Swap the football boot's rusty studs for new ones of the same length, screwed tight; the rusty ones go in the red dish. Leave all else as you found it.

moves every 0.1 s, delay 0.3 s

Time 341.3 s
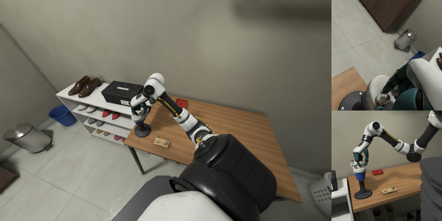C546 R462621361501600501402501481013t515527624i515567625m506542573r490540565l479539558e536612325 E453545

R501498498500514500500t500501500i500498500
R501498499500538500500t500505498i500494498m500500499r500500499l500500499
R501499499500553500500t501511497i501490496m500500497r500500497l501500497
R500498498500558500500t501514496i502486495
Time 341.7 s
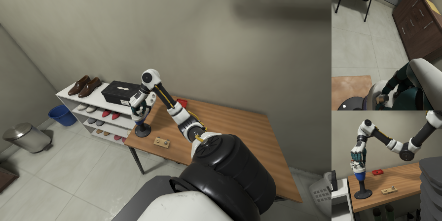C546 R462621361500600500418500443007t515530624i516562625m506543574r490540566l479539560e529610328 E453545

R499498498500556500500t501512496m500500497r500500497
R499498498501551501500t502512496i502486495m500500497r500500497l501500498
R499498499501547500500m500500497l500500498
R499498499501546500500t503513496m500500497r500500497l500500498
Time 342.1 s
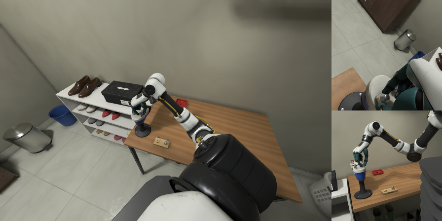C546 R462621362501600499401501512004t514533623i516561625m507543571r490540563l479539557e538616320 E453545

R499498499500545500500m500500497r500500497l500500498
R499498498500544499500
R499498498500545499500t502514496m500500497r500501497l500501498
R499498498500547499500
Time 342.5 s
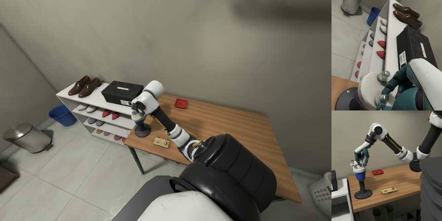C546 R462621362499600500423500564004t515532623i516559625m507543568r490540561l479539555e524626308 E453545

R499498498500545499500t501508498i501493498m500500499r500500499l500500499
R499497498500539498500t500501500i500499500m500500501r500499501l500499501
R499497498500519499500t501498500i500502500m500500502
R499498498500486499500t501497500i500503500r500500501
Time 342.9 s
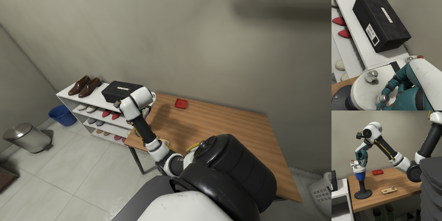C546 R462621362499600500482500598004t514532624i516560625m507544565r490541557l479540553e496628291 E453545

R499498499500460499500
R500498499500452500500
R500498498500452500500t500499500i499502500m500500502r500500502l501500502
R500499498500453500500t500499500r500500503l500500503
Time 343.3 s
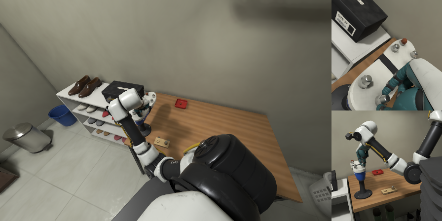C546 R462621362500600500490500600008t515530624i516562625m507544567r491540559l478539553e497628292 E453545

R499498498500454500500i500502500m500500502r500500503
R499498497500454501500i500501500m500500502
R499498497499453501500m500500502r500500502l501500501
R499499497499452500500t500499500i500501500m499500502l501500502
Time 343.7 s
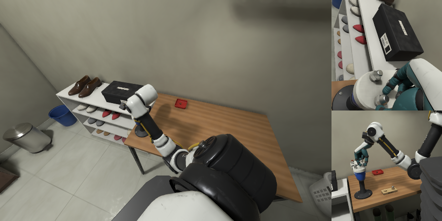C546 R462621362501600500432500574011t515528624i515565625m507543568r491540561l479539556e520627306 E453545

R499499498499448500500m499500502r500500502
R499498499499446501500t500499501m500500502r500500502l500500502
R499498500499445501500m500500502
R499498499499449501500t501504500i500497500m500500503r499501502l500500501
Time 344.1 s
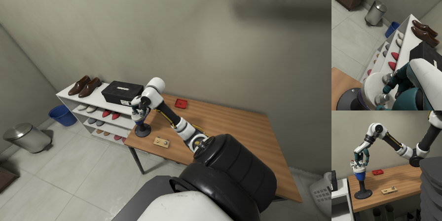C546 R462621361502600501402501518012t515528624i515566625m506543570r491540563l479539558e538615321 E453545

R498498498499464501500t501506500
R499497498500481501500t500505500i500497500
R500497499500493500500t500501500i500497500
Rt500499500i500497501
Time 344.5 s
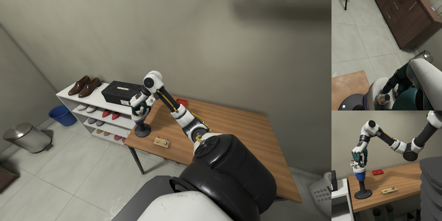C546 R462621361501600500410501456012t515528624i515566625m506543573r490540565l479539559e532610327 E453545

Rt500502499i499500500
R500499498t500508498i500496498m500500499r500500499
R500499498500501500500t501515496i502490496m500500497r500500497l500500497
R500499499500517500500t501518495i502486495l501500497
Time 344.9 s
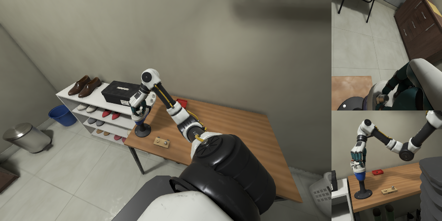C546 R462620361500600500419500441007t515530625i516562625m506543574r490540566l479539559e527609328 E453545

R500499499500539500500m500500497r500500497
R500498498500555500500m500500497r500500497l501501498
R500498498500560501500t502516495m500500497l501500498
R499498498501557501500m500500497r500500497l500500498
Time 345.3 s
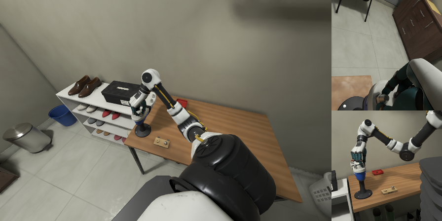C546 R462621361501600500412500453003t515533624i516560624m506543572r490540563l479539557e533610327 E453545

R498498498501551500500m500500497r500500497l500500498
R498498499501547500500
R498498499500546500500m500500497r500501497l500501498
R498498499500544500500
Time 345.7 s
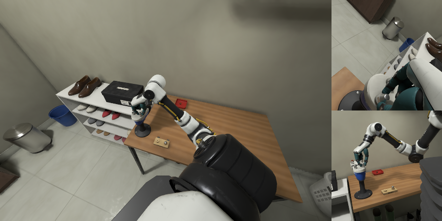C546 R462621362500600500404500528003t514534624i516561625m506544568r490540560l479539555e535620316 E453545

R499498499500542499500t502510497i501491498r500500499
R499498499501534499500t500503499i500498499m500500501r500499501l500499501
R499498499501520499500t500498500i500502500m500500502
R499499499501493499500t501497500i500503500r500500501
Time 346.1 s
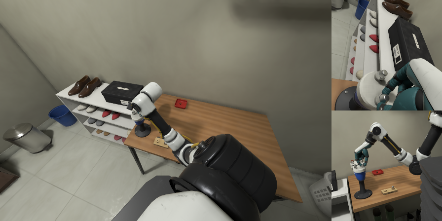C546 R462621362499600499432500574003t514533624i516560625m507544565r490541558l478540552e518628304 E453545

R500499499500470499500t501496500i500504500
R501498499500458499500i500502500
R500498499500456500500
R499498498500455500500t501498500m500500502r500500502l501500502
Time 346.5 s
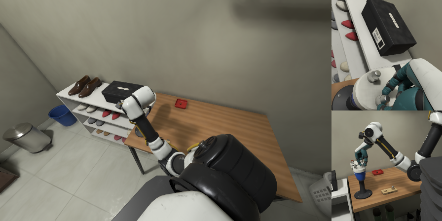C546 R462621362500600500448500586008t513530624i516563625m507544567r490540559l478539553e513629301 E453545

R499499497499453500500i500501500l501500504
R499498497499451501500i499502500m500500502r500501504l501499503
R499498498499450501500m500500502r500500504l500499503
R499497499499456501500t500505500i499498501m500500506r500500505l500500503
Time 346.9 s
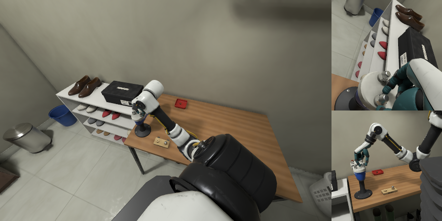C546 R462621362501600501412500548011t514528624i516564625m507544567r490540559l478539554e530623313 E453545

R499497500499470501500i500497501
R499498499500484501500t500505500i500496500
Rt500501500
Rt501506498i501493498m500500499r500500499l500500499
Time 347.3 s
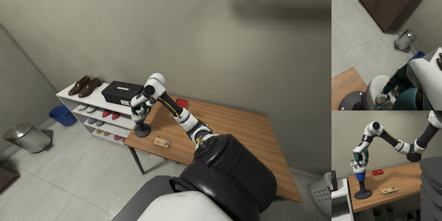C546 R462621361501600500402501480010t515529624i515566626m507543572r490540565l479539559e537611326 E453545

R499498499t501511497i502489497m500500497r500500497l500500497
Rt501515495i502486495l501500497
Rt502517494i503485494m500500497r500500497
Rt503526489i505477489m500500497r500500497l501501498
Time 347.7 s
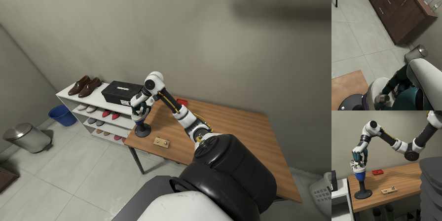C546 R462621361500600500404500471006t515531624i515562625m507544574r490540566l479539559e536611326 E453545

R499498499500502500500t503529487i505474487m500500497l500500498
R500498499500517500500t503530487i505473487m500500497r500500497l500500498
R500498499500535500500m500500497r500500497l500500498
R500498498500546500500m500500497l500501498
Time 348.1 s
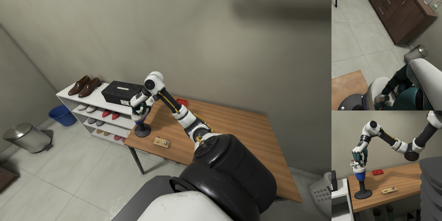C546 R462621361500600500404500471003t516533624i516559624m507544570r490540562l479540556e536611326 E453545

R499498498500549500500t505529487m500500497r500501497l500501498
R499498499501546500500
R499498500501543500500t509529487m500500497l500501499
R500498500501538500500t511530487m500501498r499501499l500501499
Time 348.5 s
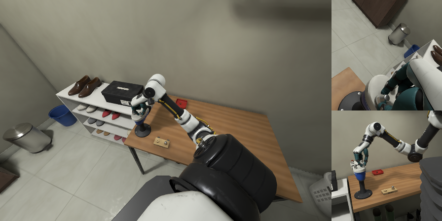C546 R462621361500600500400500510003t513534623i517559624m507544567r490540559l479540553e540615322 E453545

R500498500500533499500
R500498500500528499500t515530487i503476488r499501499l500501499
R501498500500523499500
R501498499501521499500
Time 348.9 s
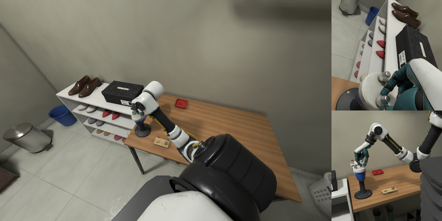C546 R462621362499600500427499568002t508534623i518557624m507544563r490541557l478541551e520628305 E453545

R502497499501520499500t518530487r500501499
R502497499500514499500
Rt520531486i504477489
hold
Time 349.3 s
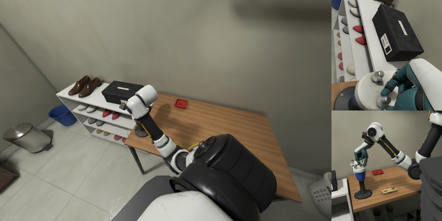C546 R462621362499600500449500586002t506534623i517557624m507545563r490542556l478542551e510629298 E453545

hold
R501498498500500500500t522531485
hold
Rt524531485
hold
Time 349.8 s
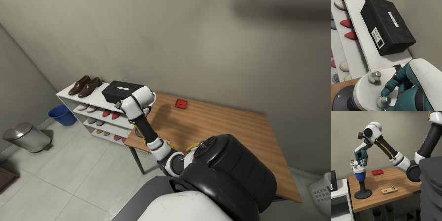C546 R462621362499600499459500591002t506534623i517557624m507545563r490543556l478542551e505629295 E453545

R501498499500499499500t516521493i502484494
R502498499501494499500t504505499i500496499
R502497499501489499500t500499500i500501500
R502497499501486499500t500497500i500503500
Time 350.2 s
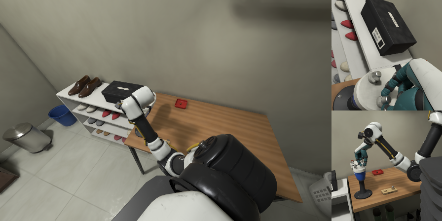C546 R462621361499600499459500591002t506534623i517557624m507545563r490543556l478542551e505629296 E453545

R502494500500487499500t501493500i499506500m500500501r500500501l500500501
R501486499500491500500t506493501i499507500m500499505r500500503l500498504
R500478501500498501500t507495501i498508500m500498507r500497505l500499503
R499476507501508502500t507499501i499503500m499499507r500498506l501499504
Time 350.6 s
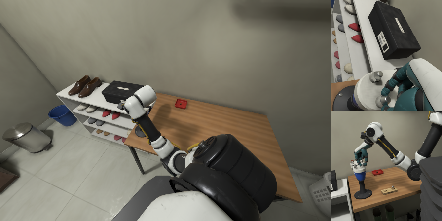C546 R462620362500600500448500585005t506532623i517560625m507545563r490543556l478542551e509629299 E453545

R498480514502515502500i499500501m499500506r500499503
R499487518503519503500m500500502r500500502l501498504
R500492520503520503500t501500500m500500502r500500502
R501495521503520503500m500500502l501499503
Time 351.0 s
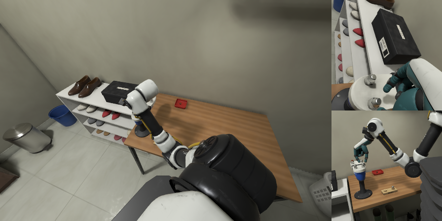C546 R462613364498600501448498585014t513526624i515568625m506543570r490540561l478541555e506625305 E453545

R501496521503520503500r500500502l500500502
R501496521503520503500r500500502
R501496522502521503500r500500502l500500501
R502496523502520502500
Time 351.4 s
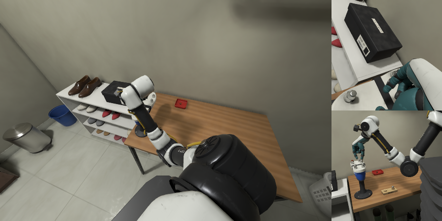C546 R462611372495600505470494595013t514527624i515567626m506543573r490540563l479539558e503624306 E453545

R502496523501520502500
R502496524500521502500
R502497523500521502500
R502498522500520501500
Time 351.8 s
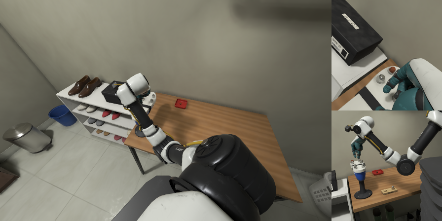C546 R462610381493599509497491600013t514527624i515567626m506543574r490540566l478539560e499621308 E453545

R502498521499520500500
R501498521498521499500
R500499521498521499500
R500499520498520499500
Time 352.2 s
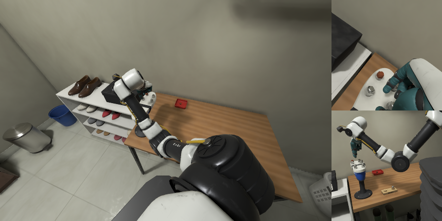C546 R463609391493599510526492596013t514527624i515567626m506543574r490540566l479539560e495616313 E453545

R500499519497520499500
R501499518496520500500
R501500517496520500500
R503501516496520500500
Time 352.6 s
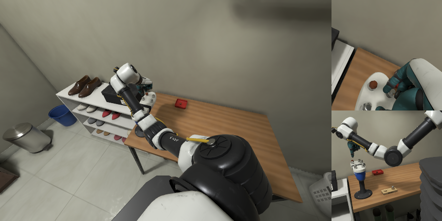C546 R464610401498600508555495583013t514527624i515567626m506543574r490540566l479539560e487604320 E453545

R504505513497518499500
R504510508497513499500
R502513503498508500500
R501507500
